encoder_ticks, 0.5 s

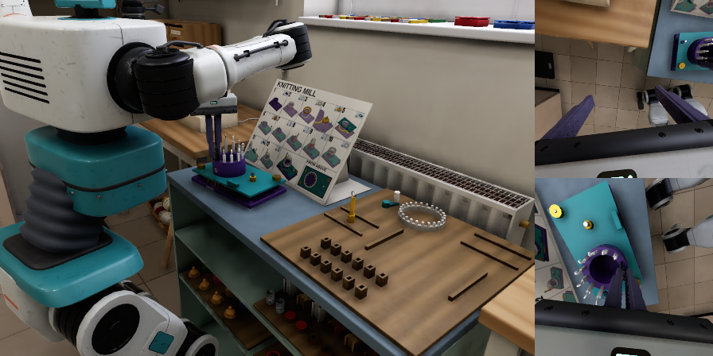R joints 97 6 -103 91 -82 78 -151, 415 32 825, 0 0 -100, -81 59 0, 7. L joints -22 128 32 108 125 -83 34, 398 324 1007, 0 0 -100, 0 -100 0, 128. Torso joints 286. Base. Camera -358 -750 1236, 73 55 -41, 61 -79 1
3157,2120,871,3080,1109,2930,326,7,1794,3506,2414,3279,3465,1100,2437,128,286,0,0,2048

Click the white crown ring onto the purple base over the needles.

3158,2120,871,3083,1107,2929,328,22,1794,3507,2414,3279,3465,1100,2437,128,286,0,0,2048
